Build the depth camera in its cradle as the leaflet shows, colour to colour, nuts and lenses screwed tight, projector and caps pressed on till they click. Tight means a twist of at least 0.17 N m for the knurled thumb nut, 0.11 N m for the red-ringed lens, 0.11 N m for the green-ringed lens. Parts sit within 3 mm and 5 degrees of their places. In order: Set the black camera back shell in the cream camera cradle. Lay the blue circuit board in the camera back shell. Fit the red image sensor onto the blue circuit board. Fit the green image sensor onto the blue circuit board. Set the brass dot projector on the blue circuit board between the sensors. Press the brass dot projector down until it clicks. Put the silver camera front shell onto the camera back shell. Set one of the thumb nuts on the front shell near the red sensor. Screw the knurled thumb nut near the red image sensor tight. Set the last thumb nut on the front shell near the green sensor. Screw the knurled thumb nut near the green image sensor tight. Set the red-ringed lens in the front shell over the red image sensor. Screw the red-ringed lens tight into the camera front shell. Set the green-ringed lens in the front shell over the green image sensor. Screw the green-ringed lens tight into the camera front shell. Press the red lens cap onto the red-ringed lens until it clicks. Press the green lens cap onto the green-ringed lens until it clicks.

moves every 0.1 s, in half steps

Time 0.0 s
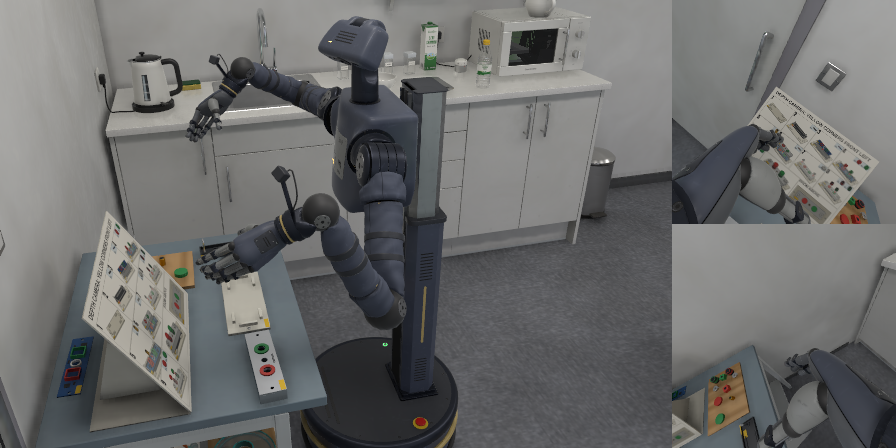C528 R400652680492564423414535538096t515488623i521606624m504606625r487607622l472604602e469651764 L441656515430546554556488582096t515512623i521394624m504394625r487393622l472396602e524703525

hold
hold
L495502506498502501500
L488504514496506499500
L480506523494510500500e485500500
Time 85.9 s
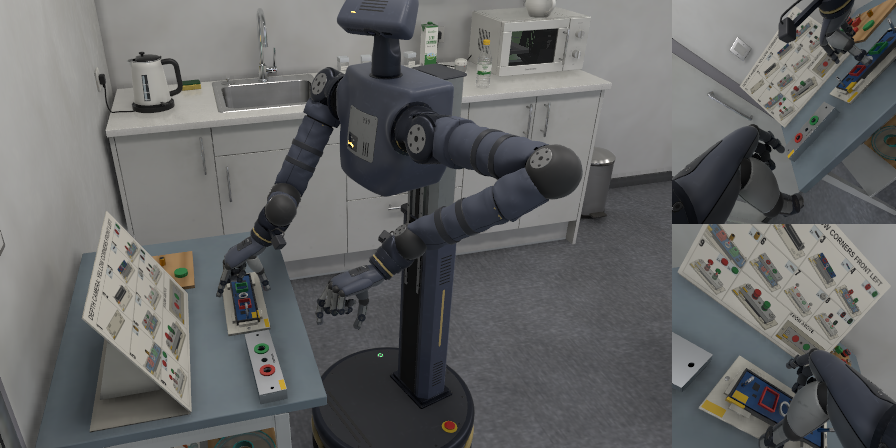C528 R441709555499600500402499479071t515489623i516605624m506544577r490540566l479539560e461688636 L499695504478594475596526514042t515493624i515414625m506457575r490460566l479461560e593608494

Rm500500496
hold
R492492507497496503500t500514502i500492502
R480478518489486512500t500517502i500489502
R468466533482472518500t500515501i500488501
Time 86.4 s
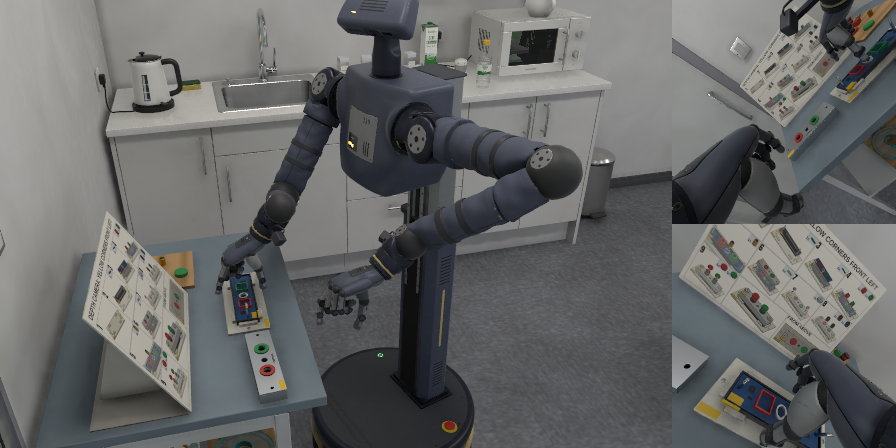C528 R439707556496600496403495475058t515499625i515598626m506544574r490540566l479539560e459689640 L499695504478594476596526514042t515493624i515414625m506457575r490460566l479461560e593608494

R454458549476460524500t500510500i500489500
R441458560479452527500t500511500i500490500e440480641
R434468566488446529500t500513500i500489500e435458651
R428482568499442530500t500512500i500489500
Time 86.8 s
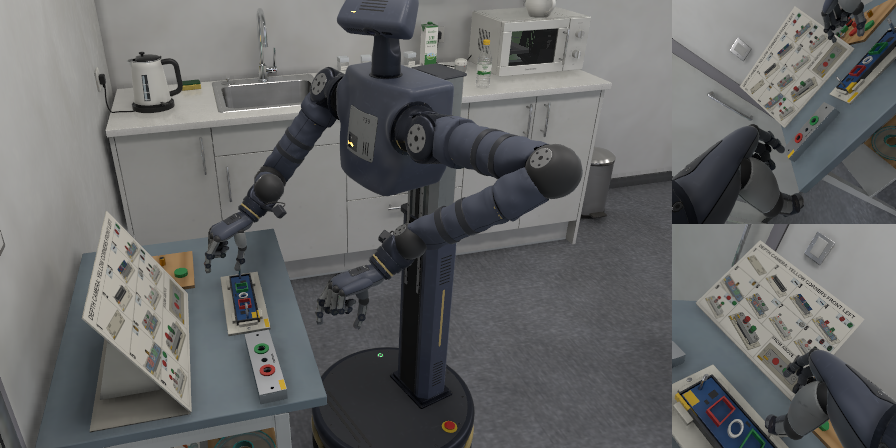C528 R427698567481596479420473446036t515513625i515585626m506544574r490540566l479539560e447684667 L499694504478594475596526514042t515493624i515414625m506457575r490460566l479461560e593608494

R424492567506440527500t500508500i500489500
R421496564512440526500t500500499i500498500
R418500560514440525500t501508498i501490498m501500498r500500498l500501498
R414502553517442522500t500499500i500497500m501500500r500500501l500501500
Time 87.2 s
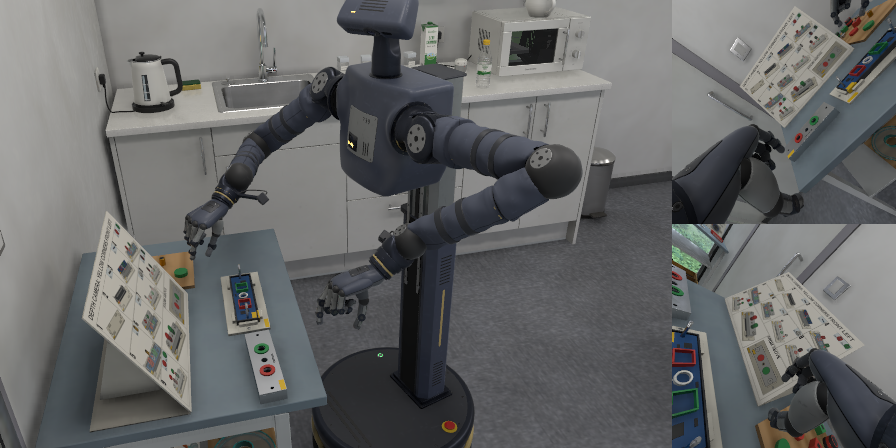C528 R410698580472593476458466416025t515520624i515575625m506544574r490540566l479539559e436666693 L499695504478594475596526514042t515493624i515414625m506457575r490460566l479461560e593608494

R411500546518444520500t500508499i501490499m500500499r500500499l500500499
R413498539520450517500t500499500i500500501m500500501r500500501l500500501
R422500532517458516500t500499500i500501500
R430502525517462514500
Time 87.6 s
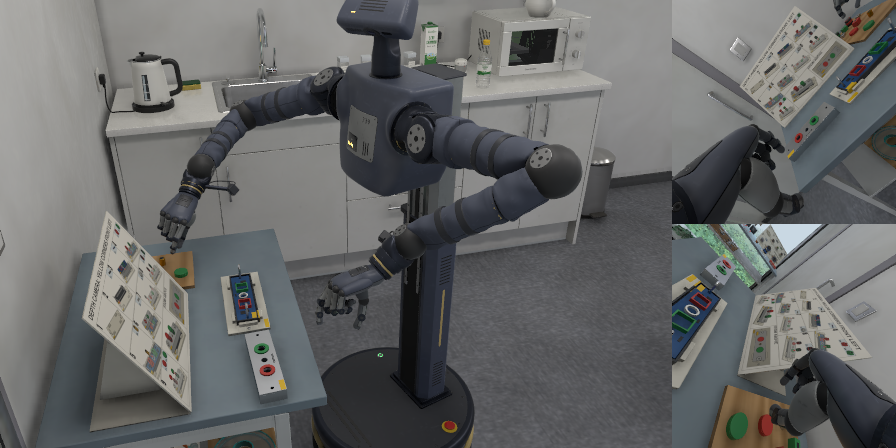C528 R392698589468592478496476403019t515523624i516571625m506544574r490540566l478539559e428645699 L499695504478594475596526514042t515493624i515414625m506457575r490460566l479461560e593608494

R434504524516462512500i499502500
R434508524516462512500
R436516523517460514500
R436526523517460514500e492528461
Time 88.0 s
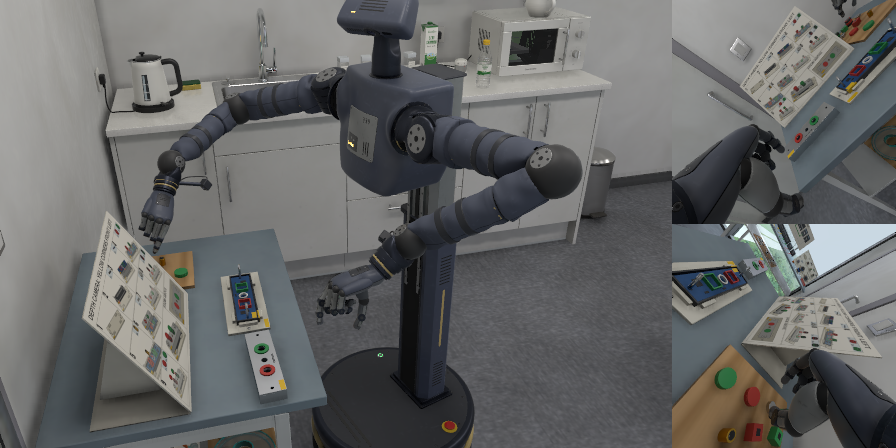C528 R378700594465591480525489404022t515521624i515572625m507544574r490540566l478539560e424641694 L499695504478594475596526514042t515493624i515414626m506457575r490460566l479461560e593608494

R432538525516458512500
R442548522514464511500
R466544512507478508500
R487534506503490503500
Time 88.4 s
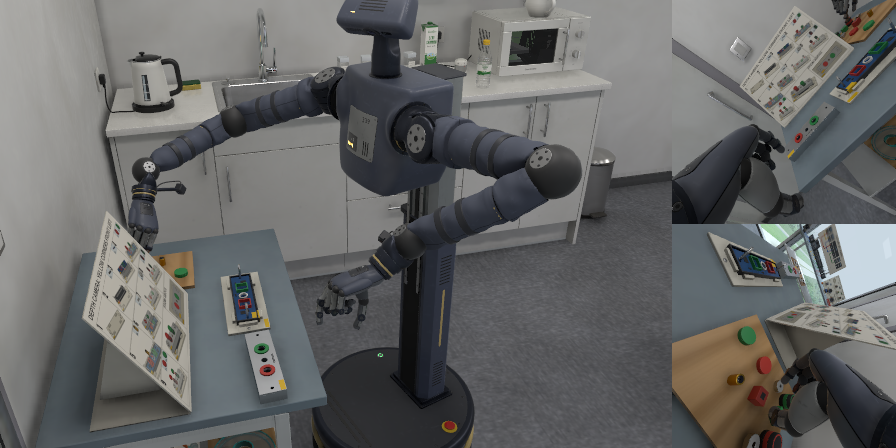C528 R366709598464591479548499412022t515521624i515572625m507544574r490540566l478539560e422647684 L499695504478594475596526514042t515493624i515414625m506457575r490460566l479461560e593608494

R497516503
hold
R498500501501500502500
hold
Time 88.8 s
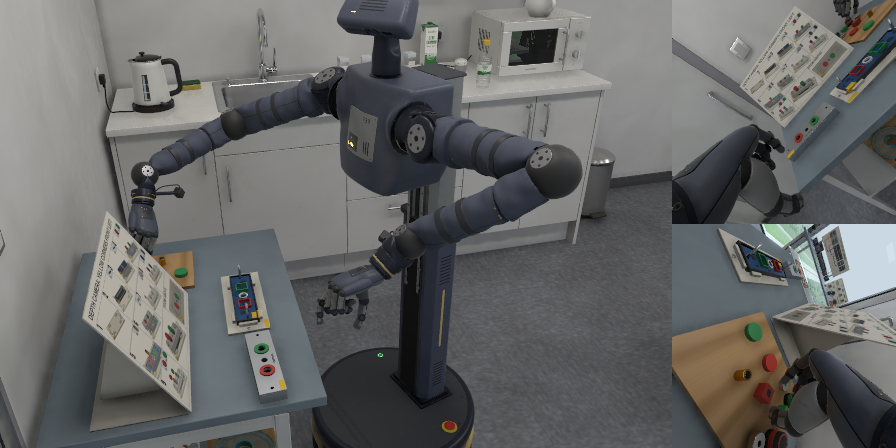C528 R366711599463591479550500413022t515521624i515572625m507544574r490540566l478539560e422648683 L499695504478594475596526514042t515493624i515414625m506457575r490460566l479461560e593608494

R500500500
R502506499
R501520502
R501528502500498500500
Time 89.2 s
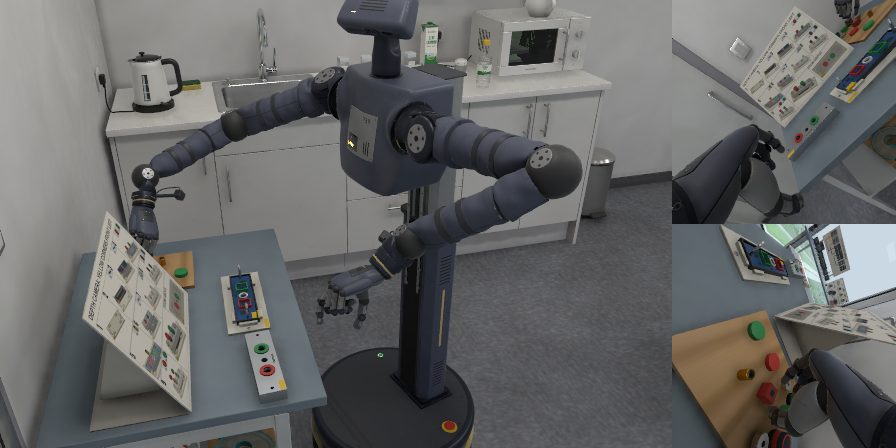C528 R366713599463591479550500413022t515521624i515572625m507544574r490540566l478539560e423649682 L499695504478594475596526514042t515493624i515414625m506457575r490460566l479461560e593608494

R502530499
R502522499
R500510500
hold
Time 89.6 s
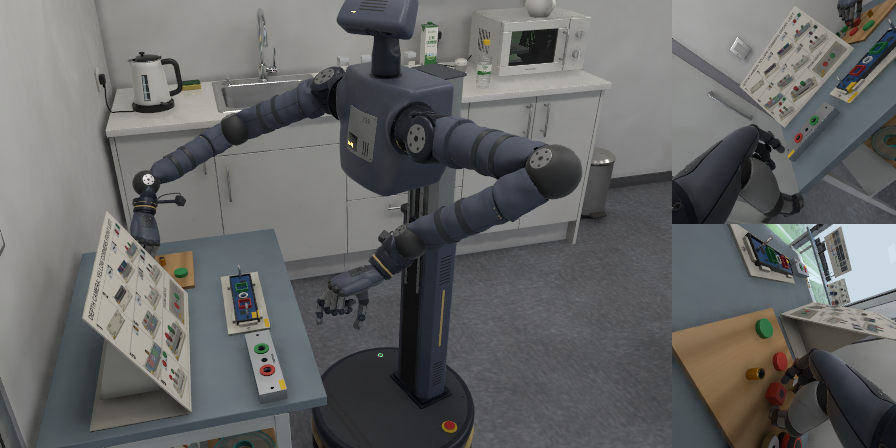C528 R366717599463591479551500414022t515521624i515572625m507544574r490540566l478539560e423652681 L499695504478594475596526514042t515493624i515414625m506457575r490460566l479461560e593608494

hold
Rt500503500i500497500
Rt500504500i500495500
Ri500495500
Rt500503500i500495500
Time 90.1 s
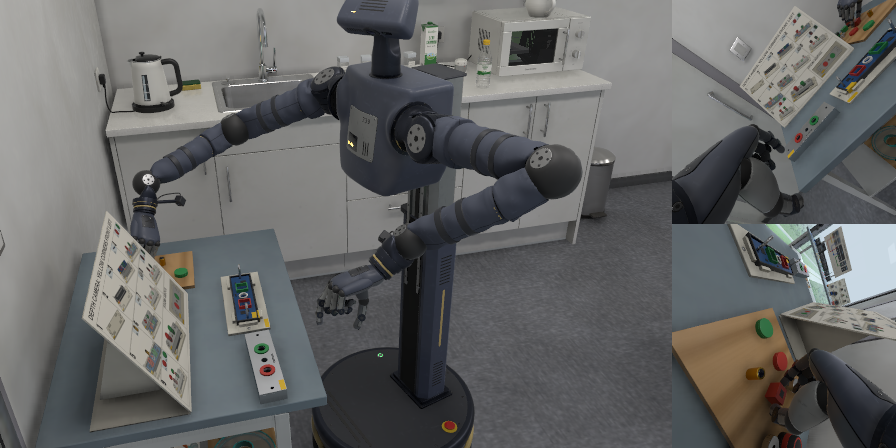C528 R366717599463591479551500414016t515525624i515568625m507544574r490540566l478539560e423652681 L499695504478594475596526514042t515493624i515414625m506457575r490460566l479461560e593608494

Rt500503500i500495500
Ri500495500
Rt499503500i500495500
Rt499503500
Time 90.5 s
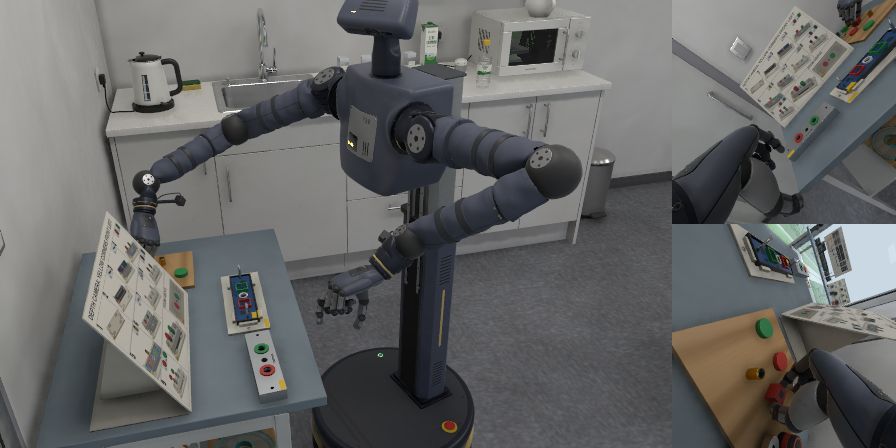C528 R366717599463591479551500414012t515527624i515564626m507544574r490540566l478539560e423652681 L499695504478594475596526514042t515493624i515414625m506457575r490460566l479461560e593608494

Rt500504499i501494498
Rt501511497i502488496m500500497r500500497l501500498
Rt502518494i503482493
Rm500500497r500500497l501500497
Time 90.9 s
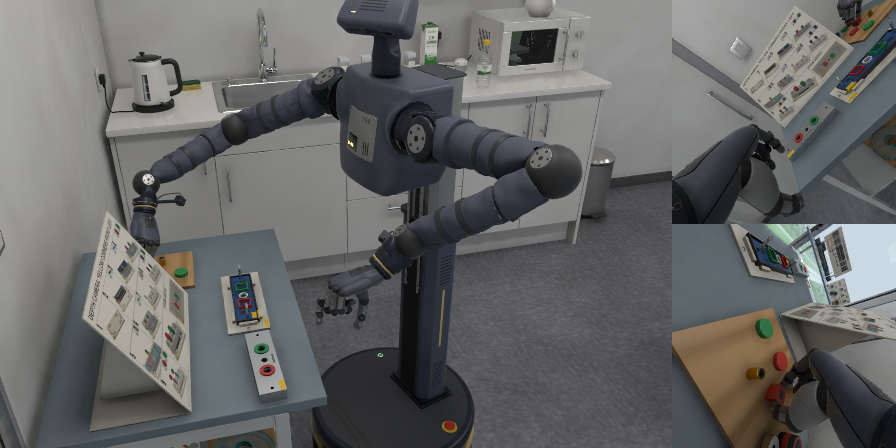C528 R366717599463591479551500414010t515528624i515562625m507544571r490540564l479539558e423652681 L499695504478594475596526514042t515493624i515414625m506457575r490460566l479461560e593608494

Rt502518495i503483494m500500497r500500497l501500497
Rm500500497r500500497
Rm500500497r500500497l500500498
R502498499m500500497r500500497l500500498
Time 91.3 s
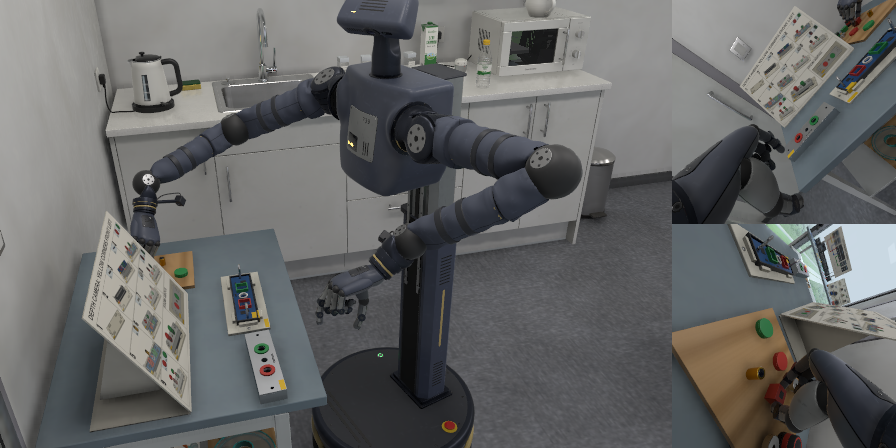C528 R366717599463591479551500414010t515528624i516562625m507544568r490540560l479539555e423652681 L499695504478594475596526514042t515493624i515414625m506457575r490460566l479461560e593608494

R504480499
R509462495m500500497r500501497l500501498
R535464479500504500500e494476521
R566480461500508500500t503518495m500500497l500501498
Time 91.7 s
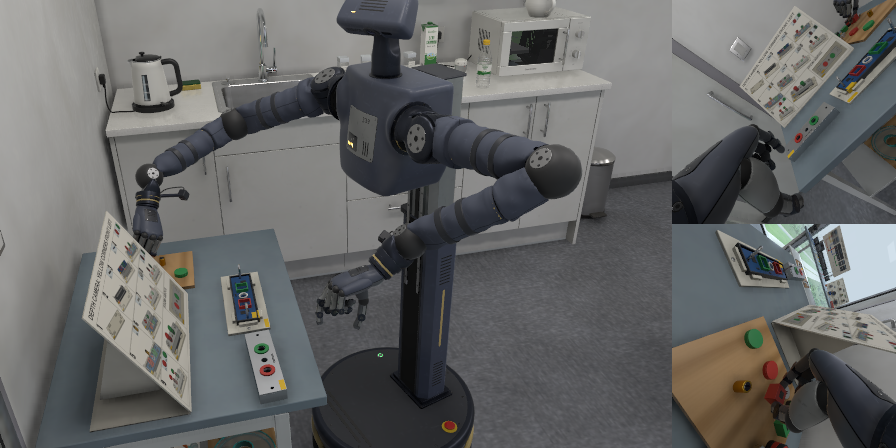C528 R371711596463591480549500413010t515528624i516562625m507544565r490541557l479540552e423648684 L499695504478594475596526514042t515493624i515414625m506457575r490460566l479461560e593608494

R582492452500510500500
R585494449499510498500m500501498r499501499l500501499
R586494447499510498500
R586496447499510498500
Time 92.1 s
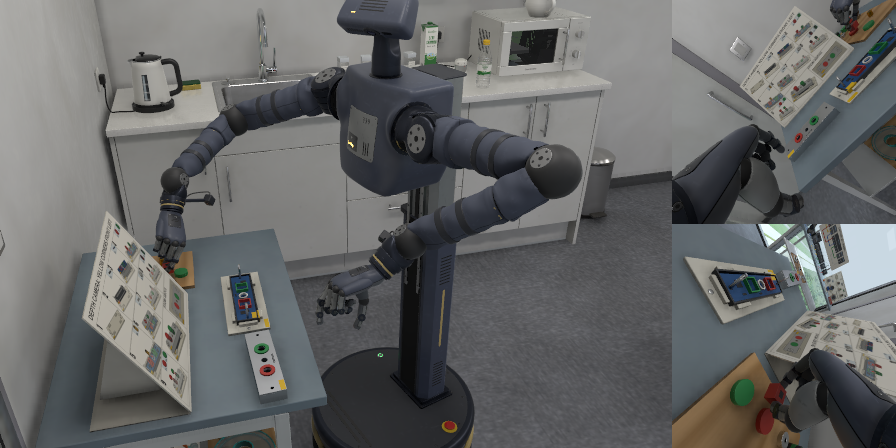C528 R390710585462591483542500409010t516528624i516562625m507545562r490541556l478541551e423646686 L499695504478594475596526514042t515493624i515414625m506457575r490460566l479461560e593608494

R587496449499510498500r500502499
R587496449500510500500
R587496449500510500500
R587496449500510500500
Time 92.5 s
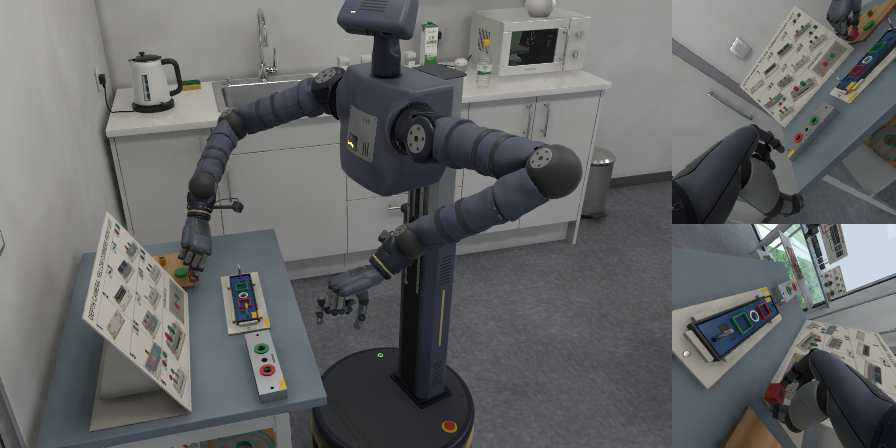C528 R408709574461591485536500407010t516528624i516562625m507545562r490543556l478542551e422648681 L499695504478594475596526514042t515493624i515414626m506457575r490460566l479461560e593608494

R585496449500512500500
R585496449500512500500e506536452
R584496447498510501500e509536445
R585496449498510501500
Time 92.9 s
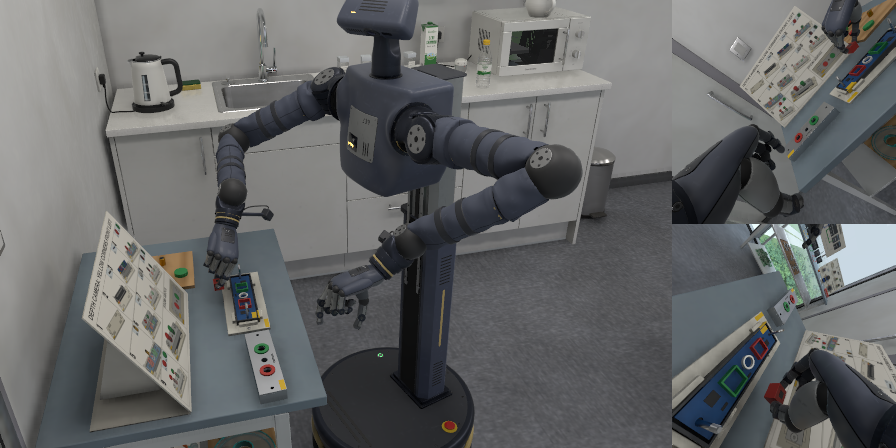C528 R427709563459591488528500404010t516528624i516562625m507545562r490543556l478542551e424656671 L499695504478594475596526514042t515493624i515414625m506457575r490460566l479461560e593608494

R583498450500510500500
R578500454500510500500
R557512466
R530524483500504500500
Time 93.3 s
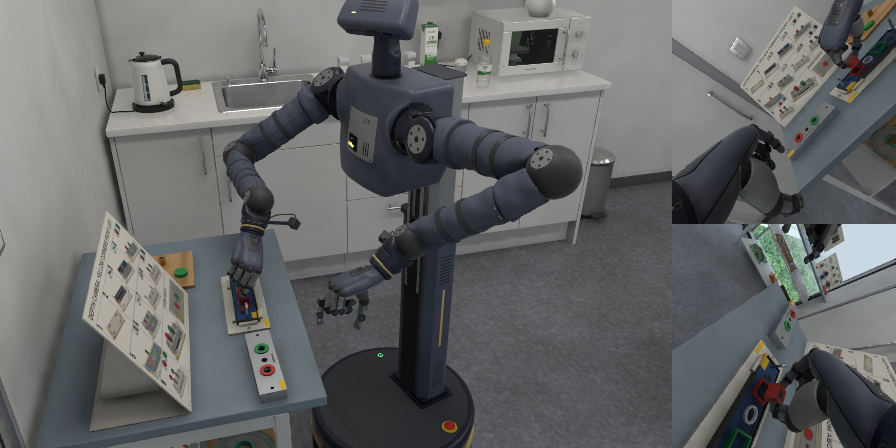C528 R441710555459591490522500403010t516528624i516562625m507545562r490543556l478542551e428665659 L499695504478594476596526514042t515493624i515414625m506457575r490460566l479461560e593608494

R509520495
R502508501
hold
hold
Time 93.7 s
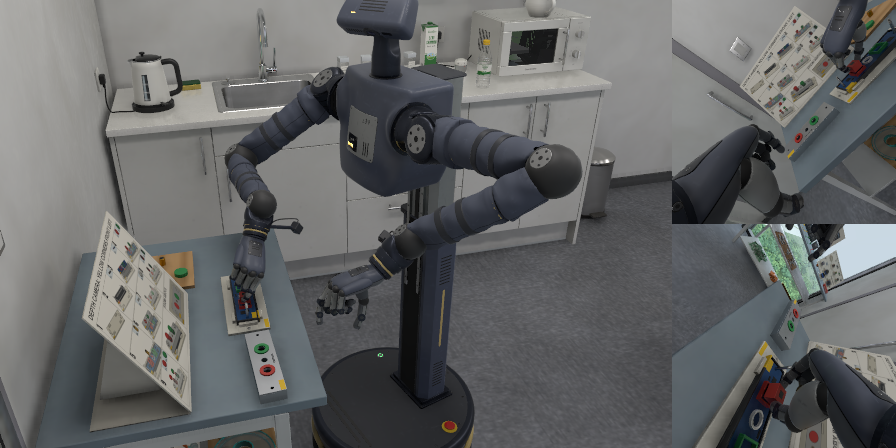C528 R441712554459591491521500402010t516528624i516562625m507545562r490543556l478542551e429666658 L499695504478594475596526514042t515493624i515414626m506457575r490460566l479461560e593608494

R500502500499496502500
R498504501499492504500
R498506501
R496504501
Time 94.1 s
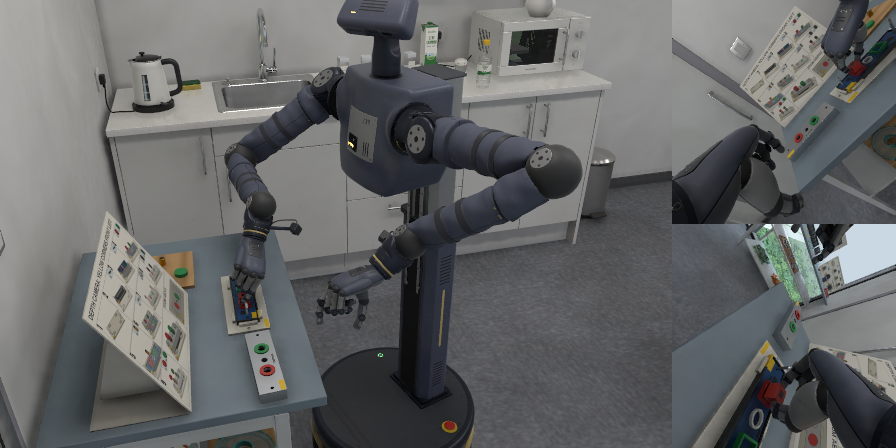C528 R441713554457590489525500403010t516528624i516562625m507545562r490543556l478542551e429666658 L499695504478594475596526514042t515493624i515414625m506457575r490460566l479461560e593608494

R500504500
hold
hold
R502500499
hold
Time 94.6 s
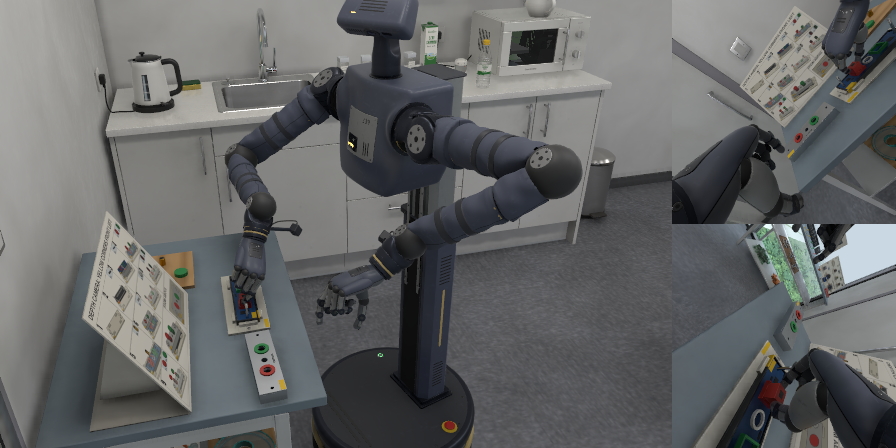C528 R441713554457590489525500403010t516528624i516562625m507545562r490543556l478542551e429666658 L499695504478594475596526514042t515493624i515414625m506457575r490460566l479461560e593608494

R501500502
R499502502
R498502501
hold
hold
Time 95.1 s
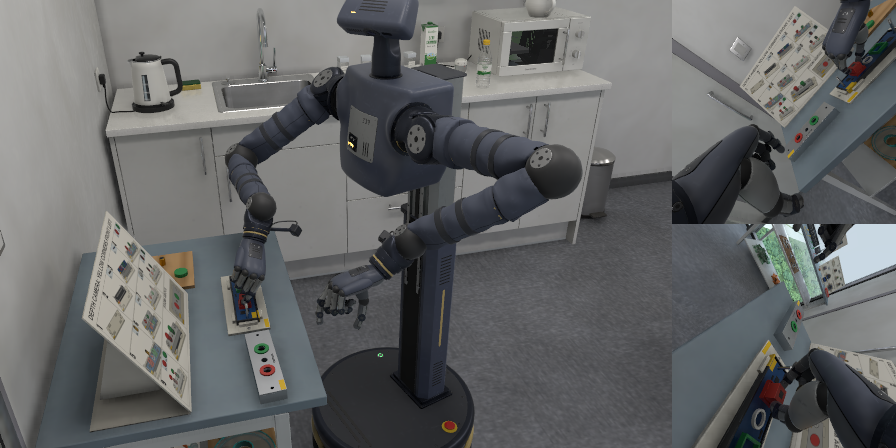C528 R441714554457590489525500403010t516528624i516562625m507545562r490543556l478542551e429667659 L499695504478594475596526514042t515493624i515414625m506457575r490460566l479461560e593608494

R500500500
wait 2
R500504500
R500508500
R500508500
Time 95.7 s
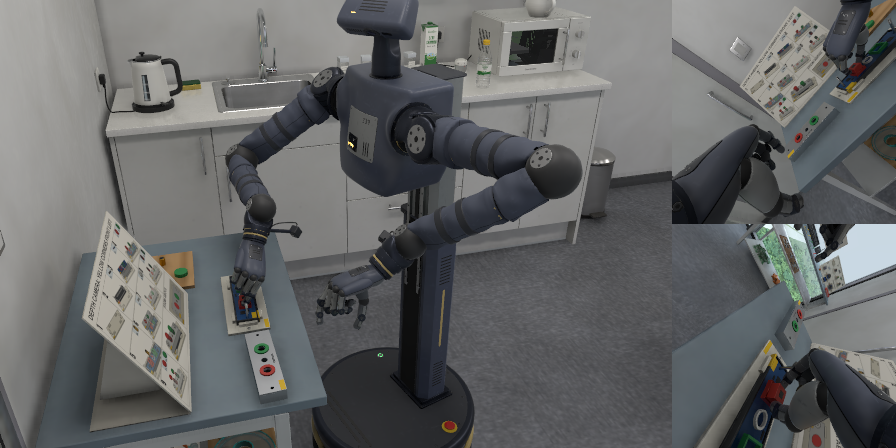C528 R441715554457590489525500403010t516528624i516562625m507545562r490543556l478542551e430667659 L499695504478594475596526514042t515493624i515414625m506457575r490460566l479461560e593608494

R500508500
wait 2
Rt501514496i502487496
Rt500505499i500496499
Rt500499500i500501500
Rt500498500i500502500
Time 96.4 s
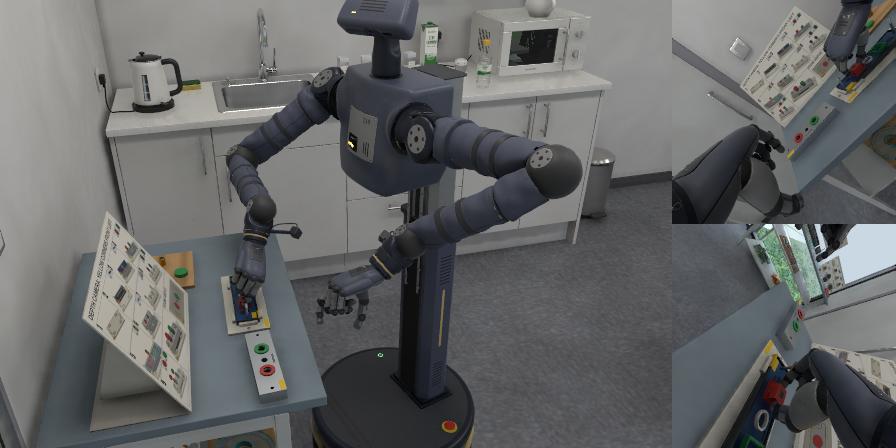C528 R441715554457590489525500403012t516528624i515563625m507545562r490543556l478542551e430667659 L499695504478594475596526514042t515493624i515414625m506457575r490460566l479461560e593608494

Rt500497500i500503500
Rt500496500i500504500
Rt500495500i500506500m500499505r500498504l500499501
Rt500498500m500498507l501498505
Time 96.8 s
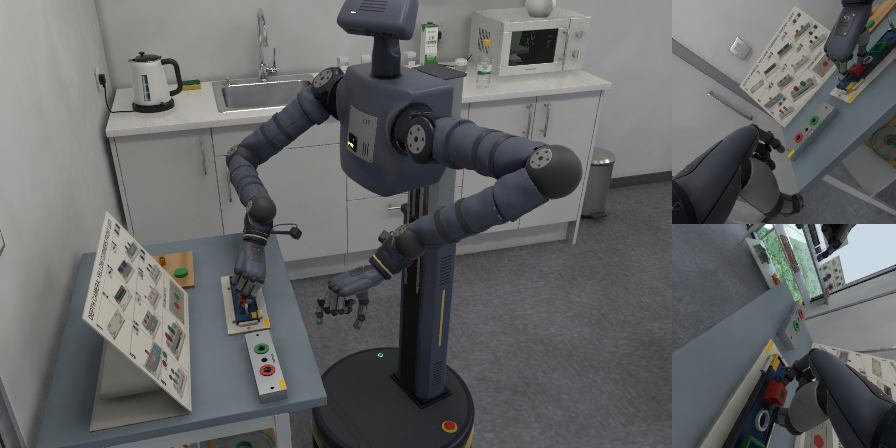C528 R441715554457590489525500403018t515524624i515568625m507545563r490542556l478541551e430667659 L499695504478594476596526514042t515493624i515414626m506457575r490460566l479461560e593608494

Rm500498508r500498507l500499504
Rm499500506l500499503
Rm499501505r500500504l500500502
Rm500500502r500500502
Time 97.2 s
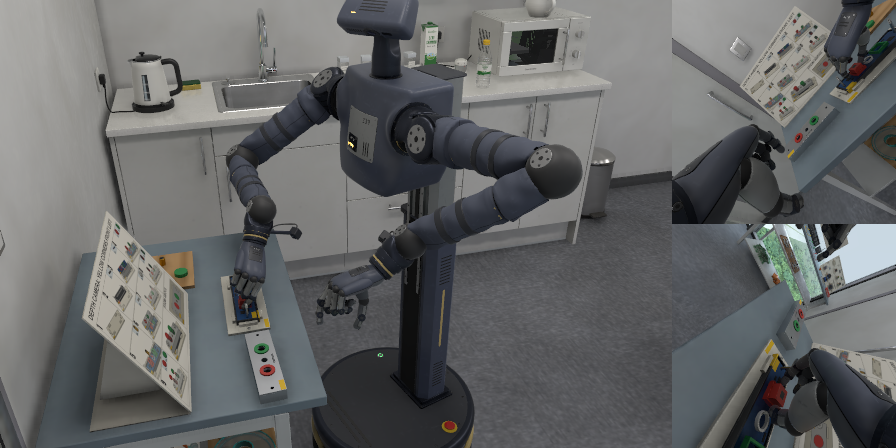C528 R441715554457590489525500403019t515523624i515571625m506543572r490540563l478540556e430667659 L499695504478594475596526514042t515493624i515414625m506457575r490460566l479461560e593608494

Rm500500502r500500502l501500502
Rr500500502
Rl500500502
R500496500t500499500i500502500
R499478502l500500501
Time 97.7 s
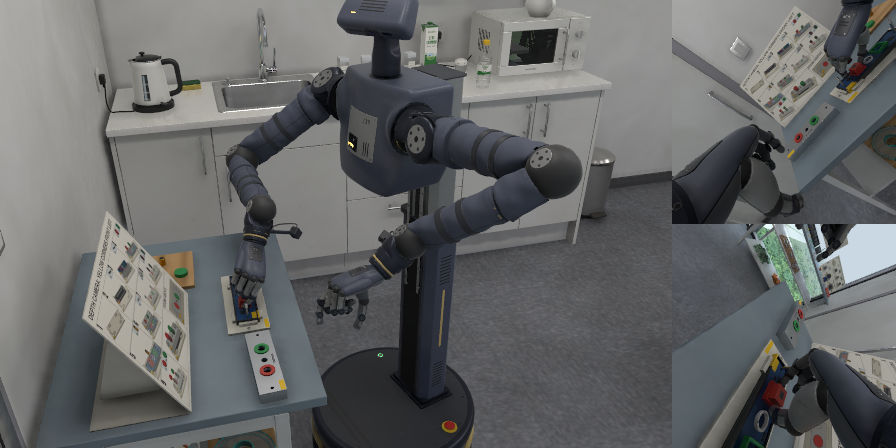C528 R441715554457590489525500403020t515523624i516572625m506543574r490541566l478540559e430667659 L499695504478594475596526514042t515493624i515414625m506457575r490460566l479461560e593608494

R492460507495504497500
R468464524481516485500
R441478547469528472500
R423492563464538469500
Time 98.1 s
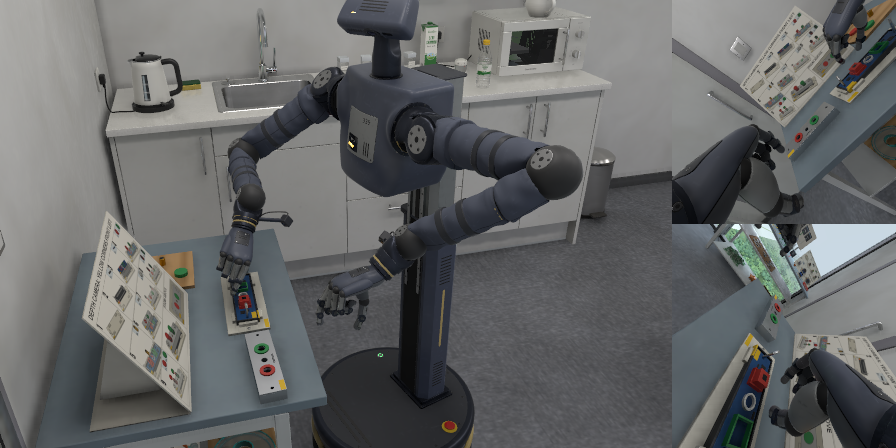C528 R433708561468592480509482402021t515522624i516573625m506543574r490541566l478540559e430667670 L499695504478594476596526514042t515493624i515414625m506457575r490460566l479461560e593608494

R418496567465544475500
R417500565473548481500e536514583
R415500559479550485500
R409500552481552487500
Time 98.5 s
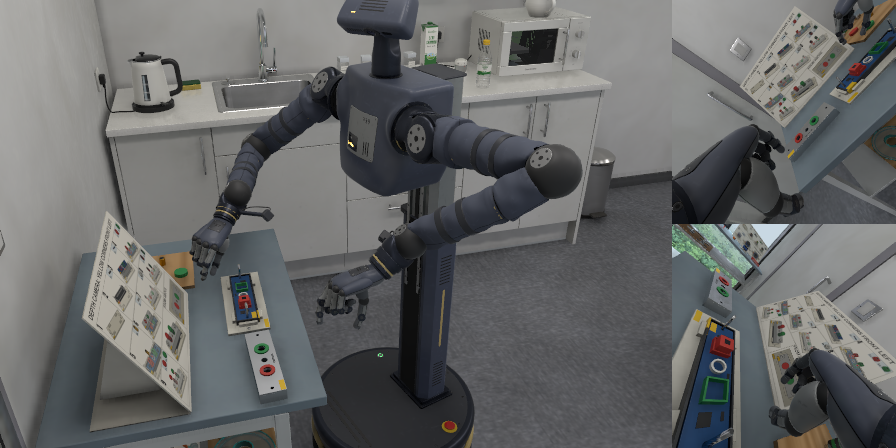C528 R415708574472592473472465411021t515522624i516573625m506543574r490541566l478540559e437670688 L499695504478594476596526514042t515493624i515414626m506457575r490460566l479461560e593608494

R406500547483554486500
R404500541486554488500
R402500534488552487500
R399498526488552487500
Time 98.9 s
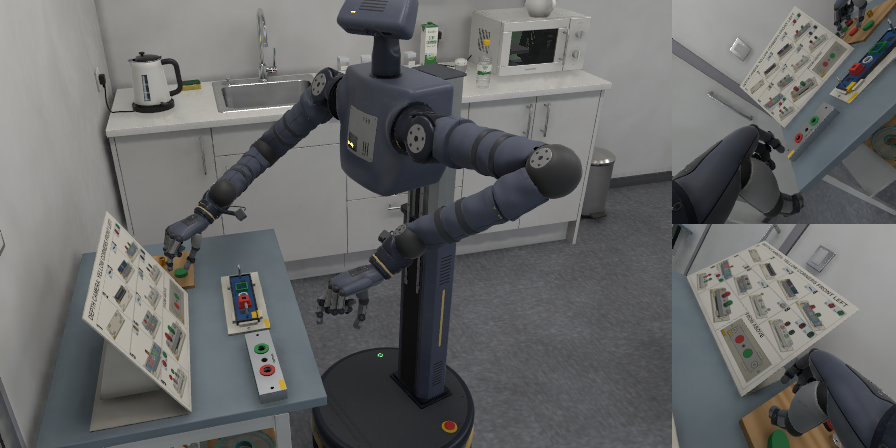C528 R393708582471592474436461433021t515522624i516573625m506543574r490541566l478540559e442674690 L499695504478594475596526514042t515493624i515414625m506457575r490460566l479461560e593608494

R398498522490552486500e500516465
R398498522489552484500e493512456
R396496523489552484500e489508449
R398498522489552478500e482500441
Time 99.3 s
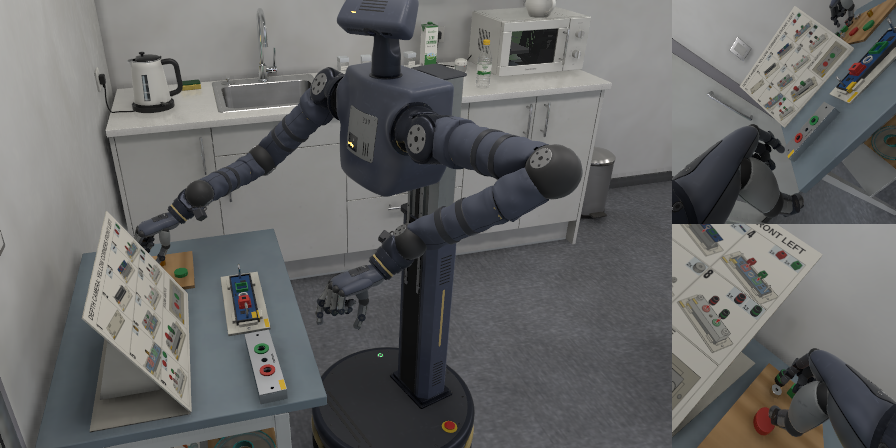C528 R371707587473593476412466466021t515522624i516573625m506543574r490541566l478540559e441677682 L499695504478594475596526514042t515493624i515414625m506457575r490460566l479461560e593608494

R398498522489550470500
R402498521490544459500
R414500520492536454500
R443510513493524464500
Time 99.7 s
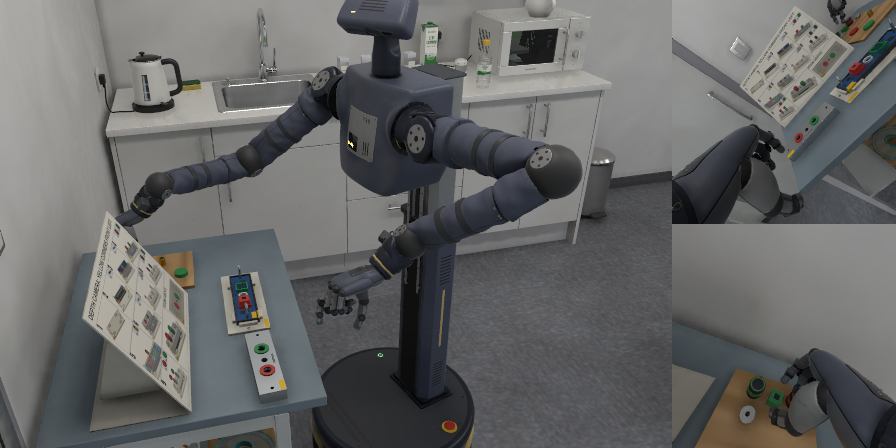C528 R353708592495597475400494496021t515522624i516573625m506543574r490541566l478540559e434672667 L499695504478594475596526514042t515493624i515414625m506457575r490460566l479461560e593608494

R473522506496514480500
R490518503500506492500
hold
hold
hold
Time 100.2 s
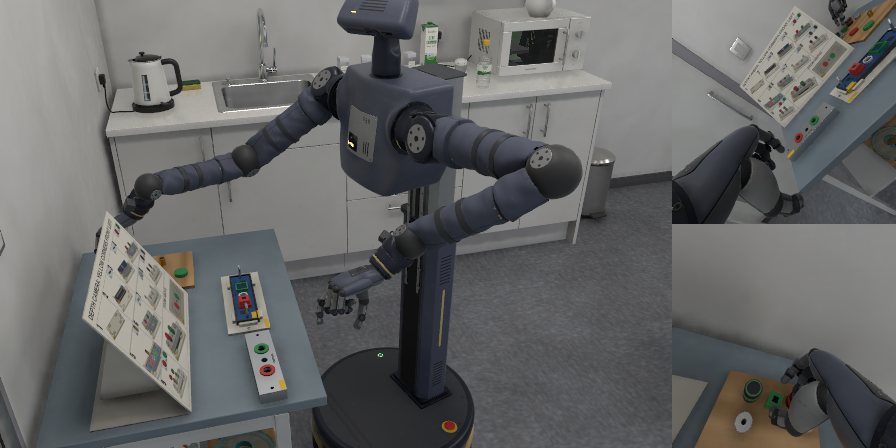C528 R351711592500597474400500500021t515522624i516573625m506543574r490541566l478540559e432670663 L499695504478594475596526514042t515493624i515414625m506457575r490460566l479461560e593608494

R501516502500498500500
R502530501
R502532501500498500500
R500524500
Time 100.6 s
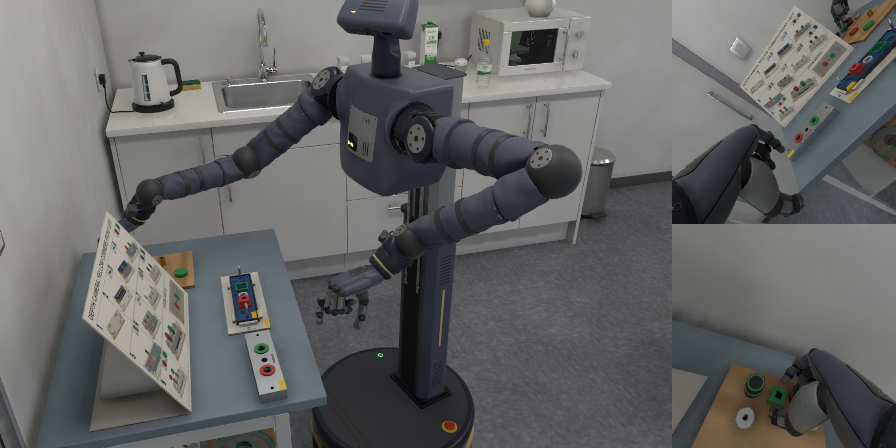C528 R351715592501597474400500499021t515522624i516573625m506543574r490541566l478540559e433671662 L499695504478594475596526514042t515493624i515414626m506457575r490460566l479461560e593608494

R500514500
hold
hold
hold
Rt500504500i500495500
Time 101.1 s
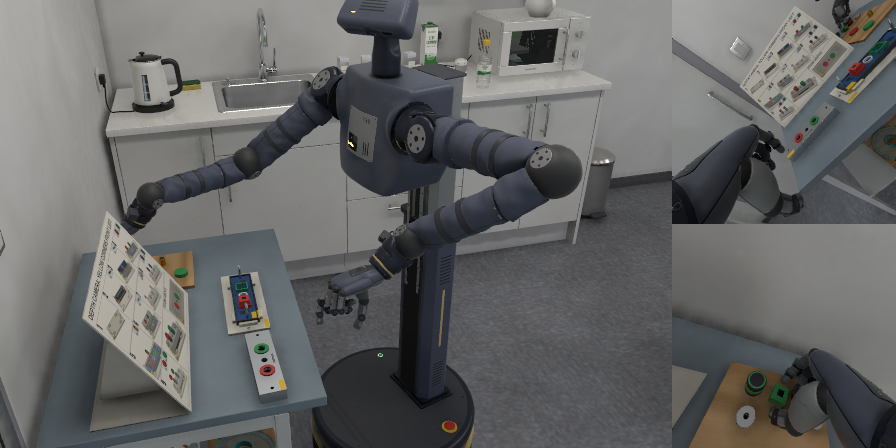C528 R351717592500597474400500499021t515522624i516573625m506543574r490541566l478540559e433671662 L499695504478594475596526514042t515493624i515414626m506457575r490460566l479461560e593608494

hold
hold
Rt500503500i500495500
Rt500503500i500495500
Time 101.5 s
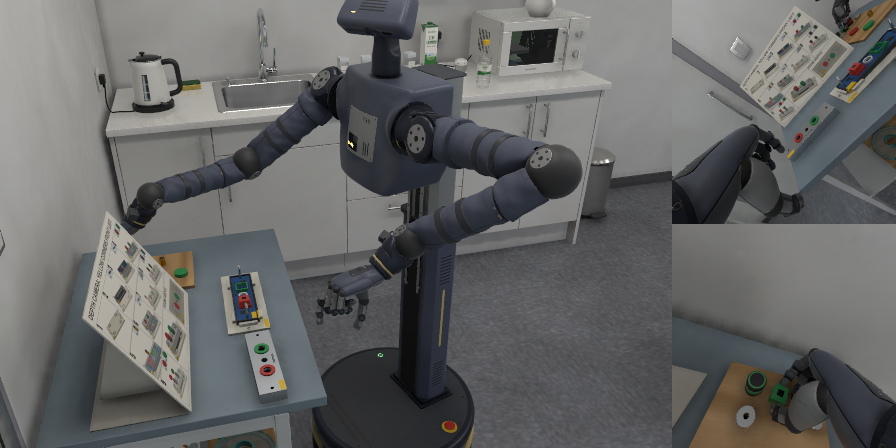C528 R351717592500597474400500499013t515527624i516567626m506543574r490541566l478540559e433671662 L499695504478594475596526514042t515493624i515414625m506457575r490460566l479461560e593608494

Ri500495500
Rt500503500i500495500
Rt500501500i500497499
Rt500509498i501490497m500500498r500500498l501500499
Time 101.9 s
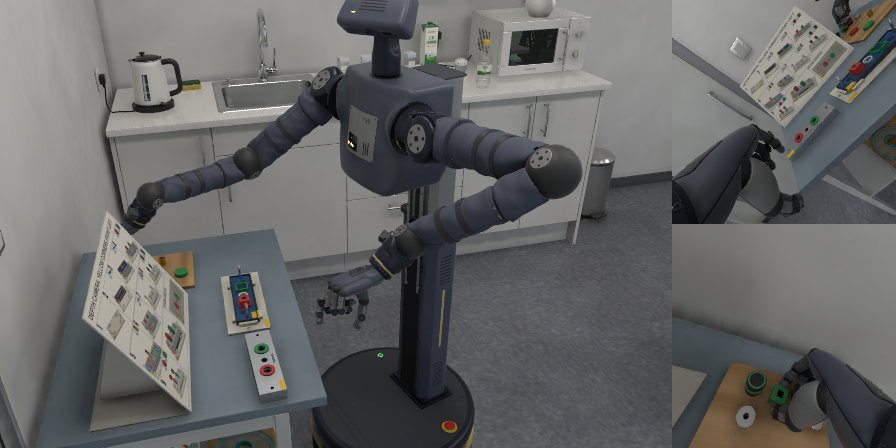C528 R351717592500597474400500499011t515527624i516563626m506543574r490541566l478540559e433671662 L499695504478594475596526514042t515493624i515414625m506457575r490460566l479461560e593608494

Rt501516495i502484494m500500497r500500497l501500497
Rt501519494i502483494m500500497
Ri503483494m500500497r500500497
R500500500m500500497r500500497l500500498
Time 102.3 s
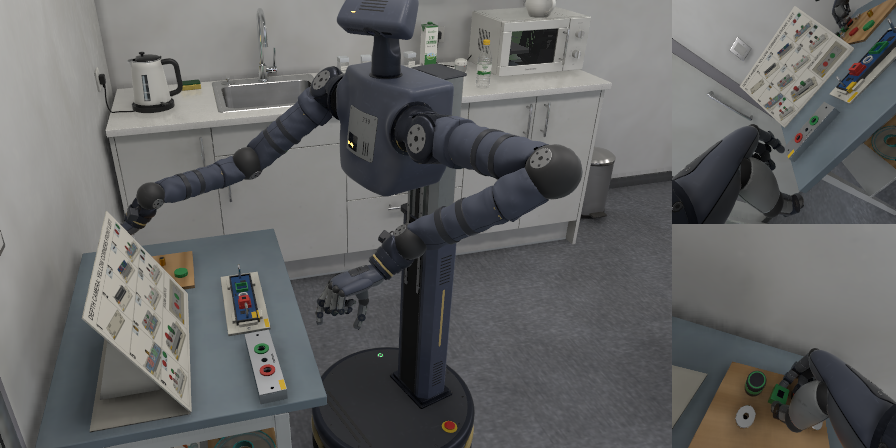C528 R351717592500597474400500499009t515529624i516562625m506544570r490540562l479540556e433671662 L499695504478594475596526514042t515493624i515414625m506457575r490460566l479461560e593608494

Rm500500497l500500498
R500500500m500500497r500500497l500501498
R502488499
R506468498500496500500t502517495i502482494m500500497r500501497l500501498
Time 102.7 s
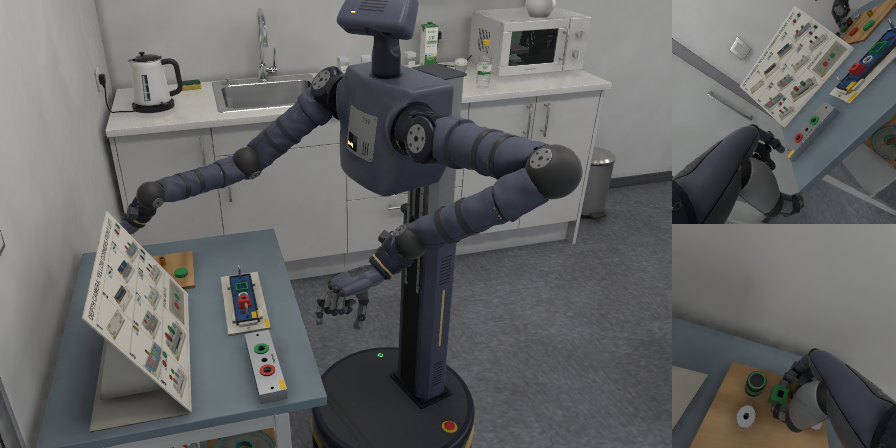C528 R351716592501597474400500498009t515529624i516562625m506544567r490540559l479541554e433671662 L499695504478594475596526514042t515493624i515414625m506457575r490460566l479461560e593608494

R526462496502484501500
R560474490506464505500m500500497r500501498l500501498
R588490486507448504500
R597494483507442502500e509502558
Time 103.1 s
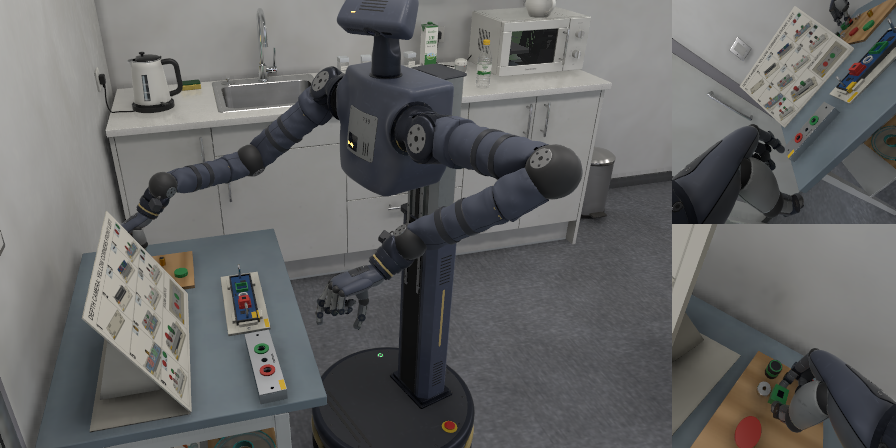C528 R365711590504598479405498470009t515529624i515562625m506544564r490541557l478542552e435672670 L499695504478594476596526514042t515493624i515414625m506457575r490460566l479461560e593608494

R599494483504440501500t502518495m500501498r499501499
R599496481504440499500
R599496481504440499500
R599496483504440499500
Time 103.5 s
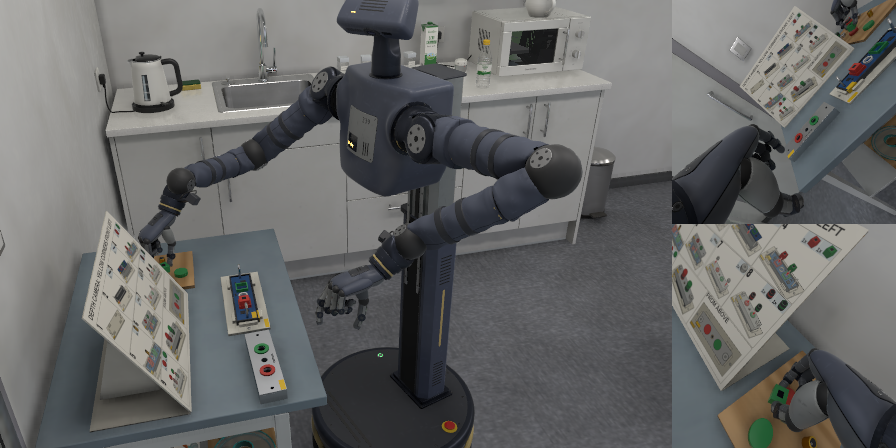C528 R387710586511598486426499433010t515529624i515562625m506545562r490542556l478542551e436672680 L499695504478594476596526514042t515493624i515414625m506457575r490460566l479461560e593608494

R597496483503440497500
R598496479503440497500
R597496477501440498500
R596496473501440496500
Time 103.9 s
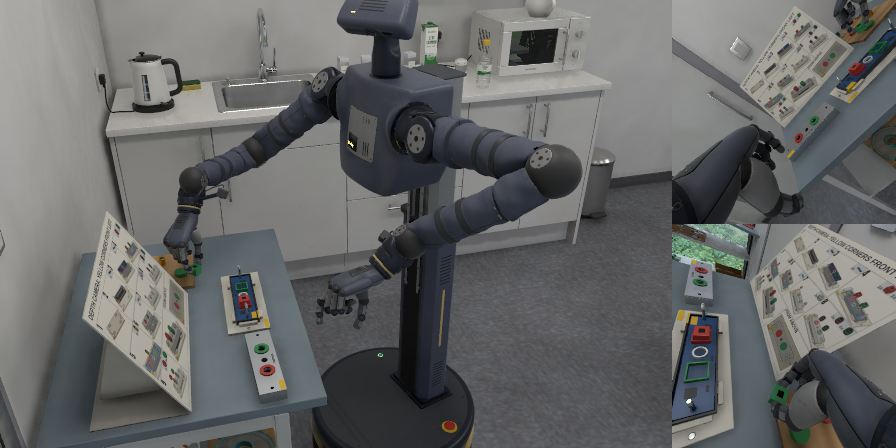C528 R405709583516598494457501410010t515529624i515562625m506545562r490542556l478542551e436671682 L499695504478594475596526514042t515493624i515414626m506457575r490460566l479461560e593608494

R595494469500440494500
R593494463500440492500
R591498462499442490500
R587500461497444490500
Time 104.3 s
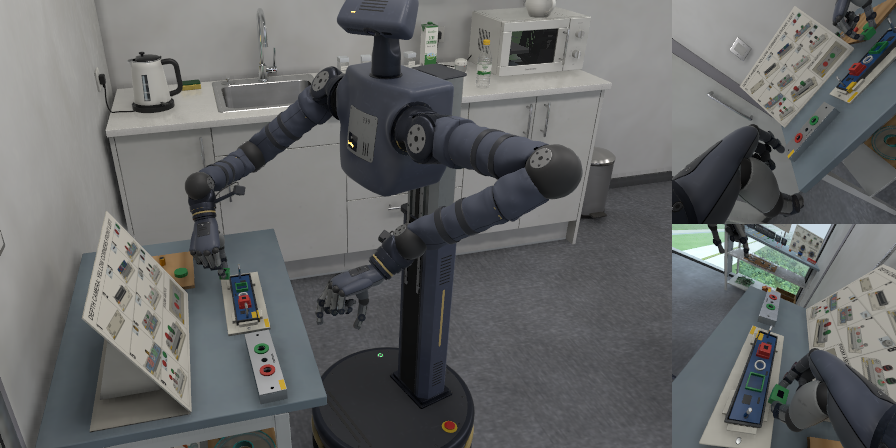C528 R428709575523597503505502400010t515529624i515562625m506545562r490542556l478542551e434671675 L499695504478594475596526514042t515493624i515414625m506457575r490460566l479461560e593608494

R570506470498456492500
R543518483498474494500
R519522492499488496500
R506514498
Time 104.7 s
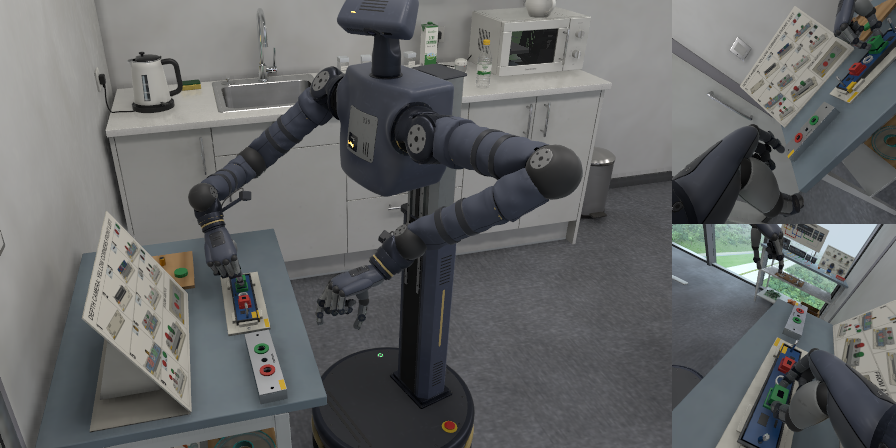C528 R436712572525597506523501403010t515529624i515562625m506545562r490542556l478542551e435673668 L499695504478594475596526514042t515493624i515414625m506457575r490460566l479461560e593608494

hold
hold
hold
R500500500
R501504502500498500500
